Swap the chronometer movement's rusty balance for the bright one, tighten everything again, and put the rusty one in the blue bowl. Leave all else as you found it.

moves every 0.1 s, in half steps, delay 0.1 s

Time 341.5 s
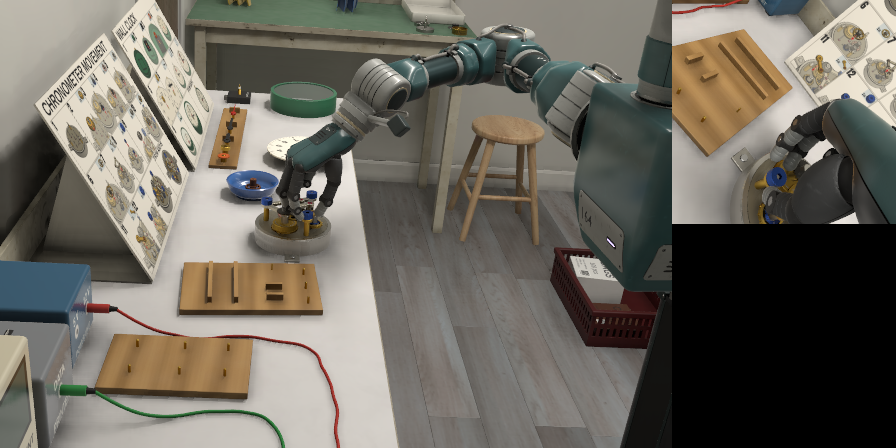C525 R499637555494600498413494452022t515528624i523565625m506565625r490540566l478539560e584587623

R500498500498418499500
R501500498498416499500
R501498498498410499500
R501498498498400499500
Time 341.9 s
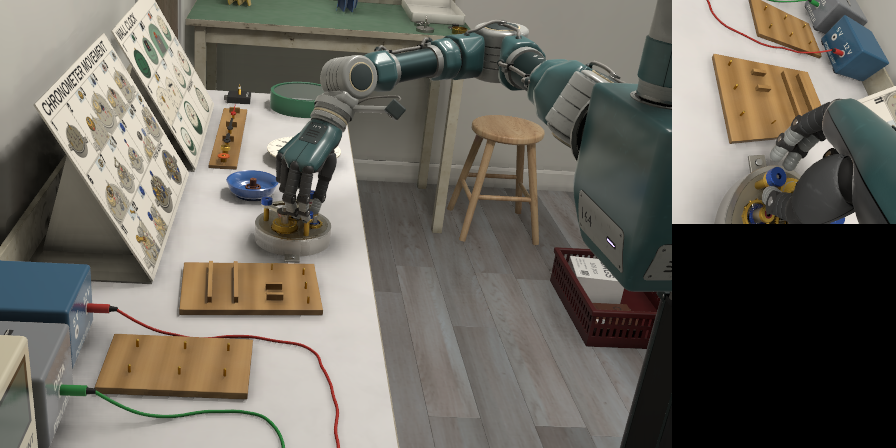C525 R499637555497600494451493413022t515528624i523565625m506565625r490540566l478539560e579584622

R501498498498392499500e404468464
R500500497498386499500
R500500497500382500500e388470440
R503502497501380498500
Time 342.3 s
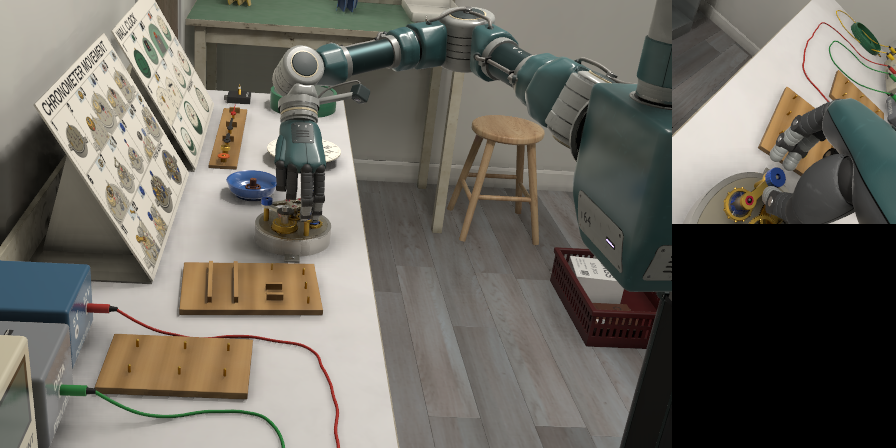C525 R498637555501600493522493403022t515528624i523565625m506565625r490540566l478539560e561578615

R503500497501382498500e401480428
R504502498501382498500
R503502500501392498500e429484433
R503502500504412498500
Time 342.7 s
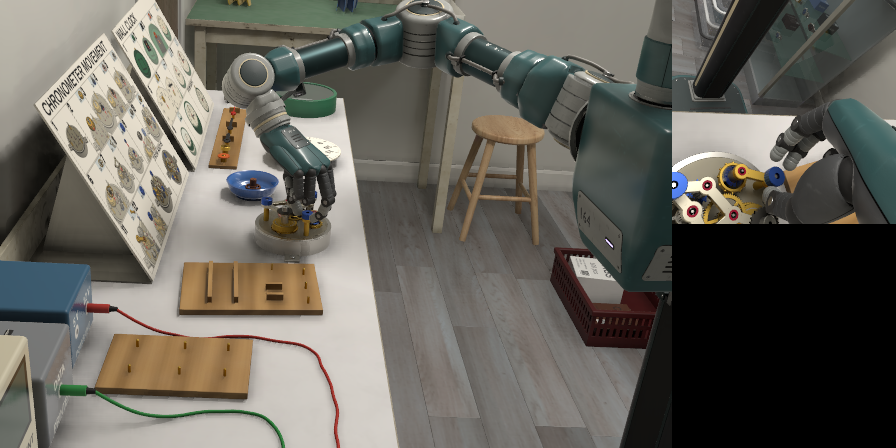C525 R498638555506600495586492450022t515528624i523565625m506565625r490540566l478539560e541574602

R503500500503442500500
R503500500503472500500
R503500500
hold
